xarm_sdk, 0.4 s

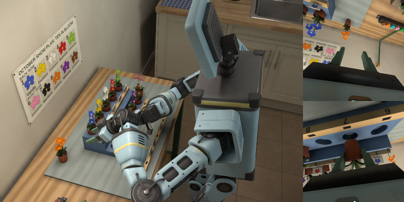R 478 12 925, 77 2 -64, -4 100 -1, 47. L 496 287 1132, 75 5 -66, -6 100 0, 53. Base. Camera 23 1073 2124, 20 -72 -66, -96 -29 2
right.set_servo_cartesian([478.0, 11.5, 925.0, -179.2, 50.2, -177.3])
right.set_gripper_position(366)
left.set_servo_cartesian([496.3, 286.7, 1131.7, 180.0, 48.6, -176.6])
left.set_gripper_position(406)
base.move(0.0, 0.0, 0.0)

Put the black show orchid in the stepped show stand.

right.set_servo_cartesian([477.4, 10.9, 916.7, -179.1, 50.2, -179.2])
right.set_gripper_position(344)
left.set_servo_cartesian([496.1, 287.1, 1131.7, 180.0, 48.6, -176.5])
base.move(-0.2, 0.1, 0.0)
